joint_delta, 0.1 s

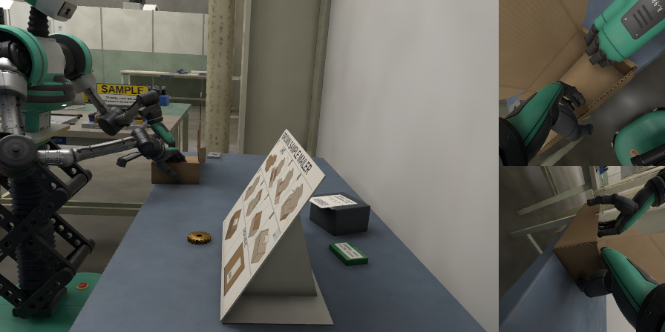R joints 20 35 -29 104 68 -51 -82, 500 -84 824, 57 15 -81, -9 99 13, 3, tips 13 43 122, 20 61 123, 4 62 123, -13 63 121, -29 65 109. L joints 33 19 -43 113 21 -105 45, 411 46 854, -32 3 -95, -95 6 32, 45, tips 15 -15 124, 21 -75 126, 4 -76 125, -13 -72 122, -28 -75 110. Torso joints 268. Base. Camera 660 -1420 1232, 6 96 -26, 100 -5 6

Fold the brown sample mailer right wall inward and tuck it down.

R498497496495499510484497t507533480i500485494m500494498r500495499l501498499 L508532516584499498480515t500505500i500491500m500492500r500488500l500489499 B500500500
